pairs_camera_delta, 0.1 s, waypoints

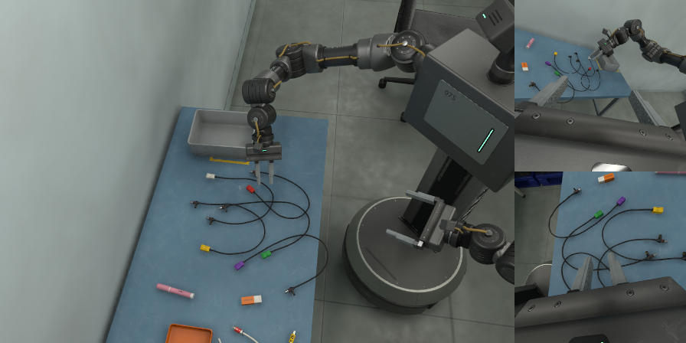R 24 28 1409, 5 95 32, -100 6 -3, 28. L 374 109 1137, -76 -29 58, 51 -82 26, 110. Camera 1342, -4 -55 -83

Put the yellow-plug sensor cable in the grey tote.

R: position x=-9 y=+48 z=+11 rotation rx=+5.0 ry=-1.7 rz=-2.5 grip=-7 | L: position x=+0 y=+0 z=+0 rotation rx=+0.0 ry=+0.0 rz=+0.1
